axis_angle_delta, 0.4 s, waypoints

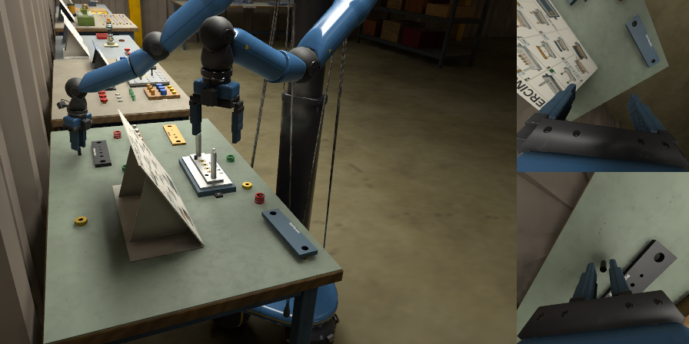R 358 -724 42, 0 -13 -99, -100 -3 0, 25. L 639 -4 326, 0 0 -100, 0 100 0, 94. Base. Camera 1475 423 691, -84 -32 -44, -38 93 5

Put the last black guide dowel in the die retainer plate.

right position: 0.0 0.1 -0.3; rotation: -0.90 -0.39 -0.20 0.1
left position: 0.0 0.1 0.0
base: 0.0 0.0 0.0
